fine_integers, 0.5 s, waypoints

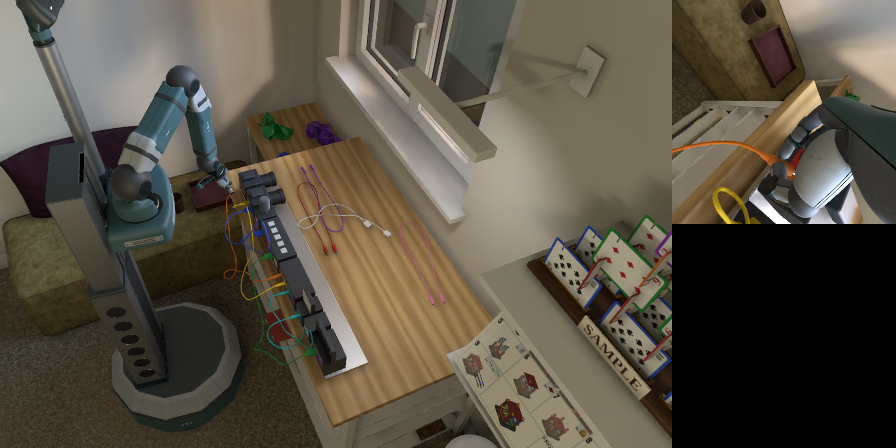R 363 291 843, 47 -27 -84, -7 94 -34, 2, tips 18 33 108, 19 53 108, 6 45 63. Base. Camera 282 -1234 2351, 21 63 -75, 96 -28 4
36317,29051,84269,-2086,26312,-4366,170,1759,3257,10810,1896,5327,10805,622,4528,6274,0,0,0

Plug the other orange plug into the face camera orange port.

37747,29862,92104,4584,27763,-1874,0,1757,4057,10260,2096,4277,10205,622,4531,6293,-11,0,0
